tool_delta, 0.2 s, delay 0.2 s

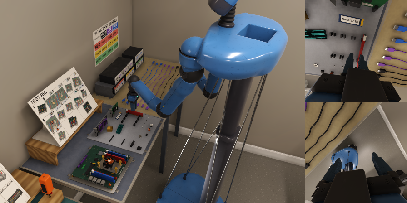R 324 1083 1772, 0 100 0, 77 0 64, 94. L -76 1106 1472, 1 100 -1, 33 0 94, 19. Base. Camera 1178, 3 58 82, 100 -5 0

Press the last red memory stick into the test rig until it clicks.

R500500500 L502516500499500500500 B500500500
